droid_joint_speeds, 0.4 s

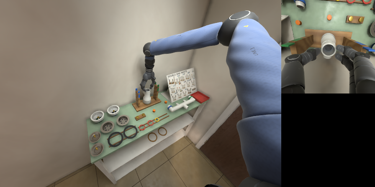R joints 114 28 -123 90 -68 21 40, 861 -181 201, 1 1 -100, -36 93 1, 46, tips 0 -35 176, 15 34 178, -15 34 178. Torso joints 728. Base. Head -8 38. Camera 144 -17 716, 78 -10 -62, -13 -99 0

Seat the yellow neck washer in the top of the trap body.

[0.09, 0.07, 0.05, 0.12, -0.07, 0.02, 0.04, 0.77, 0.000, 0.014, 0.001, 0.000, -0.016, 0.000, 0.000, -0.017, 0.000, 0.000, 0.000, 0.000, 0.000, 0.00, 0.00]
